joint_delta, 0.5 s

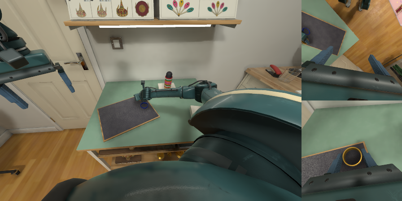R joints 54 51 -77 84 21 -45 -108, 619 -352 836, 73 -15 -67, -21 -98 0, 58. L joints 109 18 -87 80 -74 102 -115, 479 49 1150, 0 0 -100, 0 100 0, 110. Torso joints 419. Base. Head -38 43. Camera 95 -51 1353, 57 -45 -68, -62 -79 0

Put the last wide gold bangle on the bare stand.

R567586525589599425447496 B500500500
